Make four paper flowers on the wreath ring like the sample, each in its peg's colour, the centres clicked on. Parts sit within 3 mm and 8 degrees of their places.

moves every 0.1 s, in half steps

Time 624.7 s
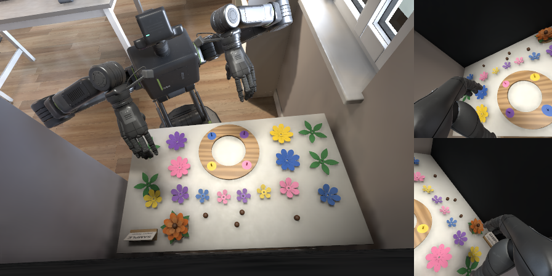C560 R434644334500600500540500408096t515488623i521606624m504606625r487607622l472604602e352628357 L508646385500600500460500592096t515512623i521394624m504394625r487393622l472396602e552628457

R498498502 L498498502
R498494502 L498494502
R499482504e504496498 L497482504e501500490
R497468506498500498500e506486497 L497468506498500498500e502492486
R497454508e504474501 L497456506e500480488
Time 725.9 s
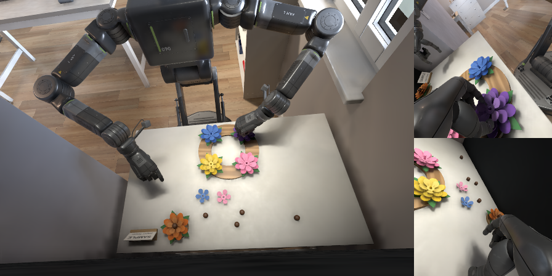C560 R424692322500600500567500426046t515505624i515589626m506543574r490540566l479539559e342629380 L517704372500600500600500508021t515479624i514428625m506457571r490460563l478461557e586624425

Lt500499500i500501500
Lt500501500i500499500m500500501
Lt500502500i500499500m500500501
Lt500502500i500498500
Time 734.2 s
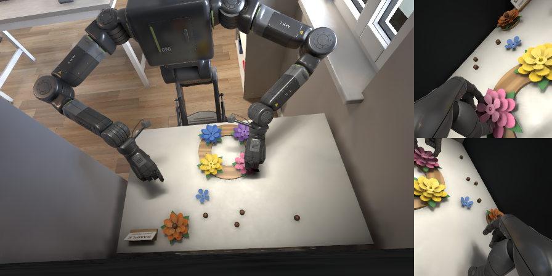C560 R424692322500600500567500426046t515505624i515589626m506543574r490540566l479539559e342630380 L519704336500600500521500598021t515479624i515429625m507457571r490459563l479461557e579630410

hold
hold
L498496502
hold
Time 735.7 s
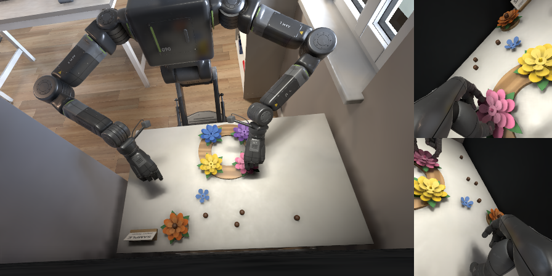C560 R424692322500600500567500426034t515513625i515580626m506543575r490541566l479539559e342630380 L518704335500600500521500598027t515483624i515425626m507457571r490459563l479461557e579630410

Ri500497500m500500499 Lt500504500m500500502r500500502l500500502
Rt500503500i500497500m500500497r500500498l500500499
Rt500500499i500499500m500500499r500499500l500500501 Lm500499502r500500502l500500502
R506500499t500501500i500501500m500500501 L500484502
R517504494500498500500 L502462500r500501501
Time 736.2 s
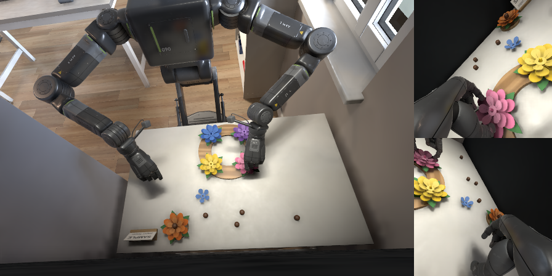C560 R424692322500600500567500426031t515514624i515578626m506543573r490540566l479539560e342630380 L518704335500600500521500598032t515486624i515421626m507456574r490459565l478461559e579630410

R532510486 L516452482500494500500r500501501e503474496
R548514480 L538466451500484500500
R559518474500498500500 L557484424500476500500l501500500
R565520472 L566496413500472500500
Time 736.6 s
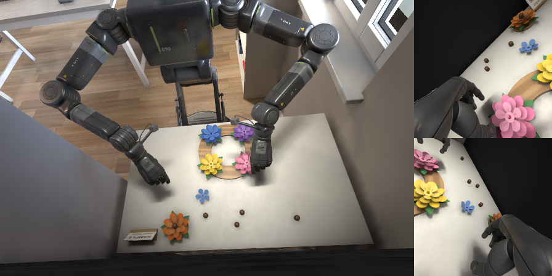C560 R433695318500600500568500426031t515515624i515579626m506543575r490540566l479539560e349632375 L524698327500600501512499599033t515486624i515421626m507456574r490460566l478461559e578627408

R567520471500498500500 L565496411500472500500
R567518471500498500500 L567496411500472498500
R565518472498496500500 L566496413500472498500
R565518472 L566496413498472498500e466502452
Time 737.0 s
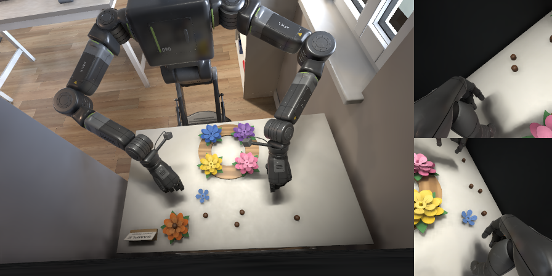C560 R446699312500600501569501428031t515515624i515579626m506543575r490540566l479539560e362635368 L538698310500600501494499600033t515486624i515421626m507456574r490460566l479461559e574628401

R565520472498498500500 L564500413498472500500e459504445
R565520472500498500500 L564502413498472498500e453506443
R563520472 L564512415500472498500e442512441
R561518472500498498500 L564520415500472498500
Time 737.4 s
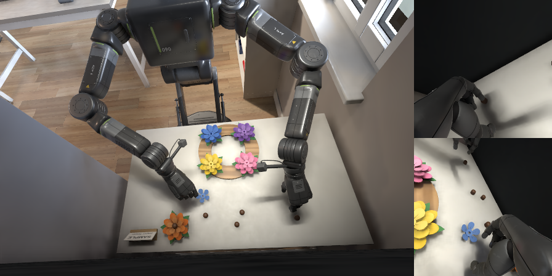C560 R459704307499600501570501429031t515515624i515579626m506543575r490540566l479539560e377638364 L550699293500600501475499597033t515486624i515421626m507456574r490460566l479461559e565629390

R553518475498498498500 L554532429500474498500
R542516483498498500500 L534544451498478498500
R525510491 L517540476498484498500
R510504497 L507522491
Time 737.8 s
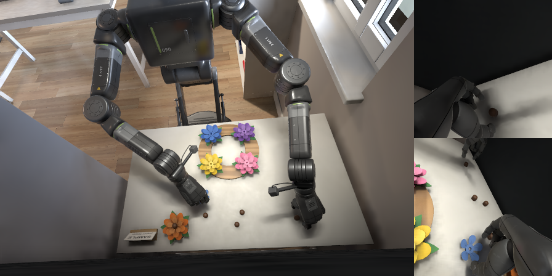C560 R468707302499600500571501430031t515515624i515579626m506543575r490540566l479539560e388640363 L559706282499600501461499592033t515486624i515421626m507456574r490460566l479461559e551634380

hold
R498498502
hold
L496498502
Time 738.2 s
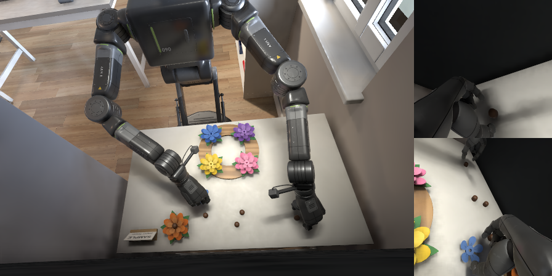C560 R468708302499600500571500430031t515515624i515579626m506543575r490540566l479539560e388640363 L559707281500600501460499592033t515486624i515421626m507456574r490460566l479461559e550635379

hold
hold
R496496502
hold
hold
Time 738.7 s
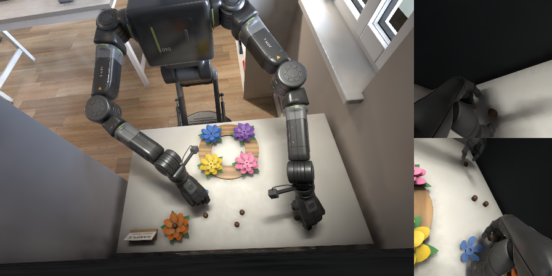C560 R468707302499600500571500430031t515515624i515579626m506543575r490540566l479539560e388640363 L559708281500600501460499592033t515486624i515421626m507456574r490460566l479461559e550635379

hold
R496514502500500498500
R496528502
R496536502
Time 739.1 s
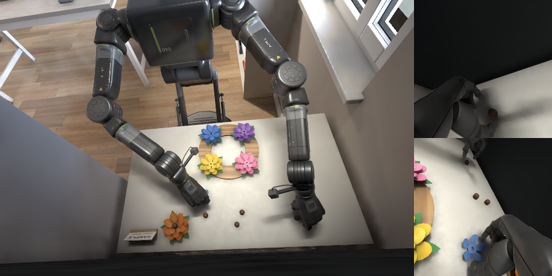C560 R468711302500600500571500430031t515515624i515579626m506543575r490540566l479539560e388641363 L559708281500600501460499592033t515486624i515421626m507456574r490460566l479461559e550635379

R498526502
R498514502
hold
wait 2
Rt500505500i500495500
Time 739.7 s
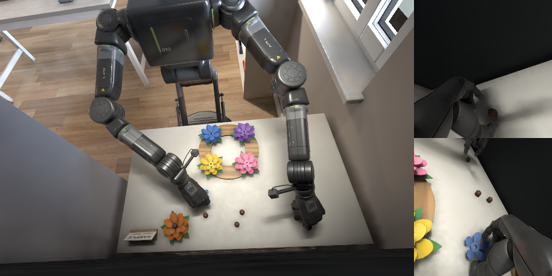C560 R468714302500600500571500430031t515515624i515579626m506543575r490540566l479539560e390643364 L559708281500600501460499592033t515486624i515421626m507456574r490460566l479461559e550635379

hold
Ri500494500
Rt500504500i500494500
Rt500504500i500495500
Rt500504500
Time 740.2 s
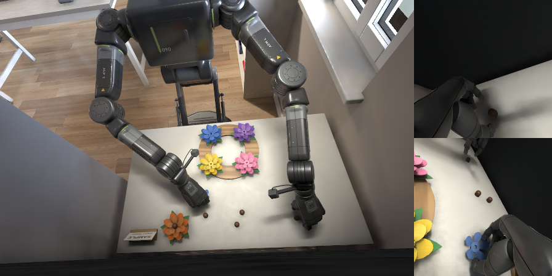C560 R468714302500600500571500430022t515520625i515572626m506543575r490540566l479539560e390643364 L559708281500600501460499592033t515486624i515421626m507456574r490460566l479461559e550635379

Rt500503499i500496499m500500499l500500499
Rm500500497r500501498l500500498
R498482502t500504499i500494499l500500497
R499454504m500500497r500500497
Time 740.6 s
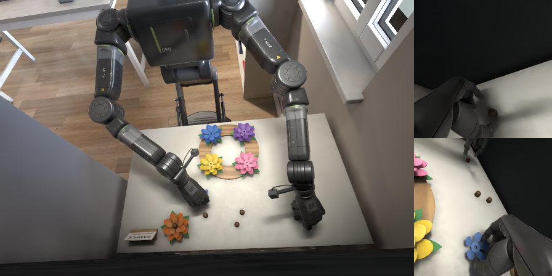C560 R468712302500600500571500430022t515520624i515571625m507544572r490541564l479539558e389643364 L559708281500600501460499592033t515486624i515421626m507456574r490460566l479461559e550635379

R500424514500504500500m500500498r500500498
R502406536500510500500
R506418566500514500500
R510448597500516500500
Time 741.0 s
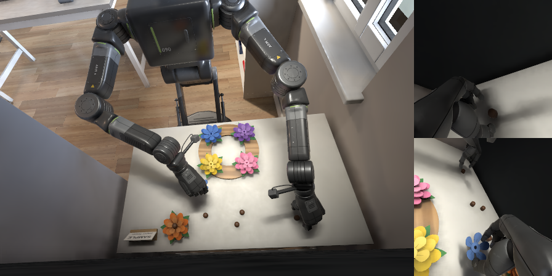C560 R469697310500600500566499425022t515520624i514570625m507544570r490540563l479539557e383636362 L559708281500600501460499592033t515486624i515421626m507456574r490460566l479461559e550635379

R513480617502518500500
R514494627502518500500e483526512
R514498627502516500500e496532513
R514498625500516500500e507534511
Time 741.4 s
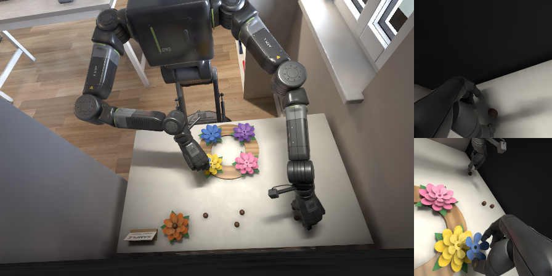C560 R471696334500600500557500418022t515520624i514570625m507544570r490540563l479539557e378639364 L559708281500600501460499592033t515486624i515421626m507456574r490460566l479461559e550635379

R516498625500516502500e517532510 L498496502
R516500627502516502500
R516500625502516500500
R514504627500516500500
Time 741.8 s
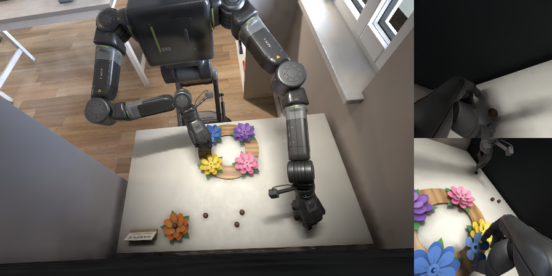C560 R475696358500600500548500412021t515520624i514570625m507544570r490540563l479539557e383646366 L559708281500600501460499592033t515486624i515421626m507456574r490460566l479461559e549635379

R512512613500514500500
R509526588500512502500
R505528556502510502500
R502516528
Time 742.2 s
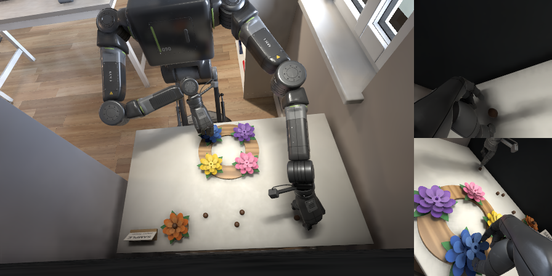C560 R476700373500600500541500409021t515520624i514570625m507544570r490540563l479539557e391653369 L559708282500600501460499592033t515486624i515421626m507456574r490460566l479461559e549635379

R499504508
hold
hold
R498504502500498498500 L498510502t501494500i500505500
R500510502498496498500e493508505 L499522504498498500500t501489500
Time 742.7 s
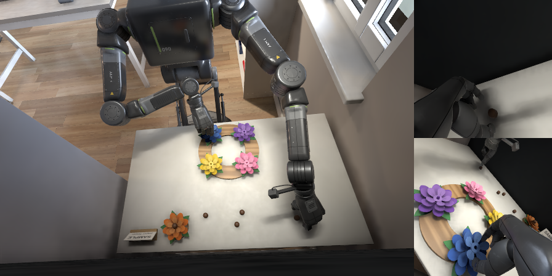C560 R477701374500600500541500409021t515520624i514570625m507544570r490540563l479539557e391654370 L559708281500600501460499592032t515486624i515422626m507456574r490460566l479461559e549635379

R498516502500496498500e493510507 L497528504t500495500i500505500
R498514500e495510507 L496524502t500496500i500506500
R498512500 L498514502t500501500i500502500
R498508500 Lt500497499i500504499m500500499r500500499l500500499
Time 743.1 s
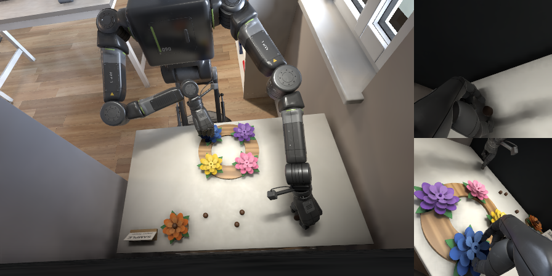C560 R477704374501600500542500409021t515520624i514570625m507544570r490540563l479539557e390656371 L559713282500600500459500591021t515479624i515429626m507456574r490460566l479461559e546638378

R498504502 Lt500499500i500502500m499500500r499500500l500500501
Lt500499500i500503500l500500501
Lt500499500i500503500m500500499r500499499l500500499
Lt500499500i500501500m500500501r501500500l500501500
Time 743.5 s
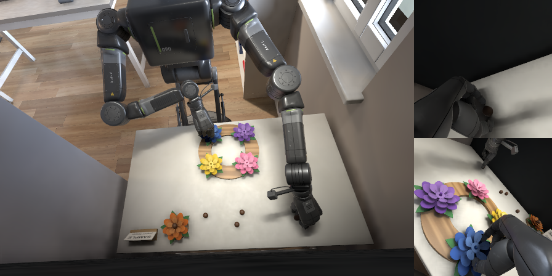C560 R477705374501600500543500409021t515521624i514570625m507544570r490540563l479539557e390656371 L559713282500600500459500591018t515477624i515432625m506456573r490460565l479461559e546638378

Lt500498500i500503500m501500500l500500499
Li500499500m500500501r500500501l500500501
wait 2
L496494502
hold
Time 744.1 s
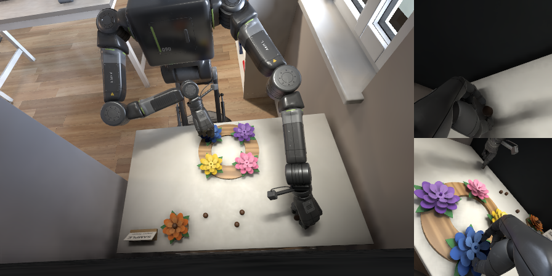C560 R477705374501600500543500409021t515521624i514570625m507544570r490540563l479539557e390656371 L559713282500600500459500591017t515476624i516431625m506456574r490460566l478461560e546638378

hold
hold
Rt500503500i501497500m500500499r500500499l500500499 Lt500498500i500502500
Rt500501500i500499500m500500499l500500499 Lt500492500i500508500
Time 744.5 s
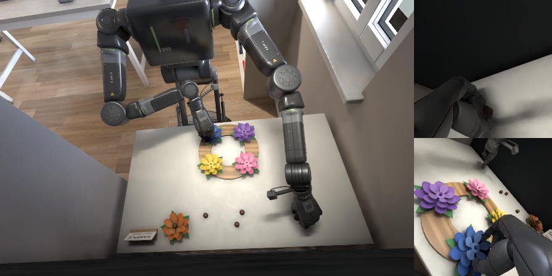C560 R477705374501600500543500409022t514520624i515571626m507544570r490540562l478539556e390656371 L559713282500600500459500591016t515475624i516432625m506456574r490460566l478461560e546638378

Rt500499500i500501500m500500501r500500501l500500501 Lt499489500i500511500
Rt500499500i500501500m500500501r500500501l500500501 Lt500499500i500502500
Rt500498500i500502500 Lt500495499i500506498m500500498r500500498l501500498
Rt500497500i500502500 Li501505498m500500497r500500497
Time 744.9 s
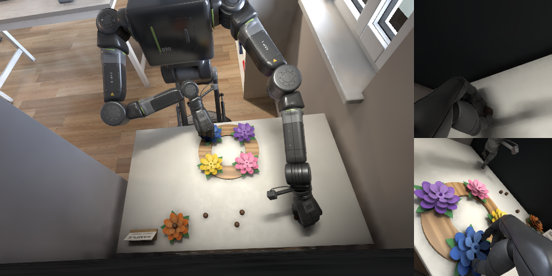C560 R477705374501600500543500409024t514519624i515573626m507544571r490540563l478539557e390656371 L559713282500600500459500591007t515469624i515439625m506456573r490460565l479461559e546638378

Rt501494500i500507500 Lt501493499i501506499l501500497
Ri500507500m500500502r500500501l500500501 Lm500500497r500500497
Rt500497500m500500503r500500502 Lm500500497r500500497l500500498
Ri500502500l500500502 L498498502m500500497r500500497l500500498
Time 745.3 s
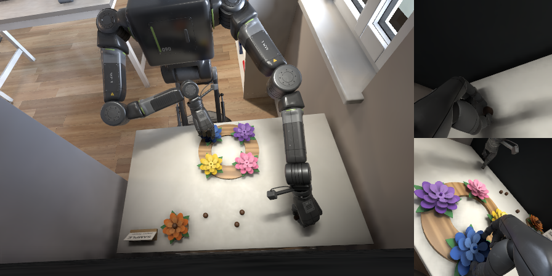C560 R477705374501600500543500410033t515514624i515580626m507543573r490540564l478539558e390656371 L559713282500600500459500591006t515468624i516439626m506456570r490460562l479461556e546638378

R498494500r500500502l501500501 L498494502i500505498m500500497l500499498
R498472496l501500501 L498472502500502500500
R498448484t500501500m500500501 L495446505500506500500m500500498r500499499l500499499
R496452448 L484426520500518500500
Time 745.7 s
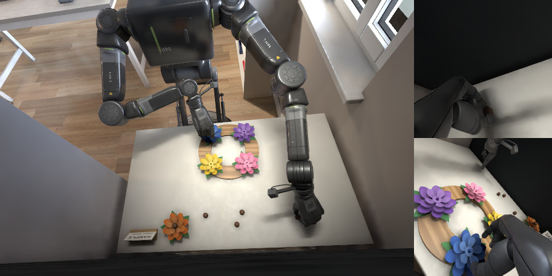C560 R477699371501600500543500410033t515514624i514580626m507543574r491540566l479539559e390654370 L558707282500600500462500592006t515468624i515439625m506456567r490459560l479460554e549636379

R494472408 L469426540500532500500
R491490380e472466483 L455440560500540500500r499499499l500500499e584464558
R492494374e478472489 L442458572500540500500e574470559
R491496376500502500500 L437476578500540500500
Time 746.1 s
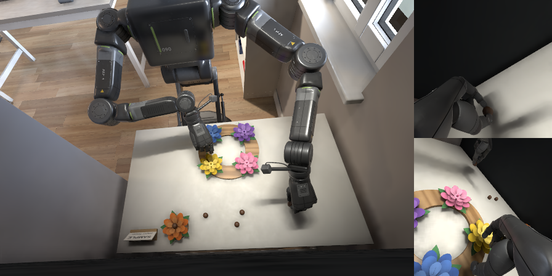C560 R476697349500600501542501409032t515514624i514580626m507543574r491540566l479539559e385647366 L550697293501600499485501599006t515468624i515439625m507456567r490458559l478460553e565629390

R491496376 L436484581500540500500
R491496376498502500500 L436494583502542502500
R491498378 L436496583502542502500
R493498378 L436498583502542502500
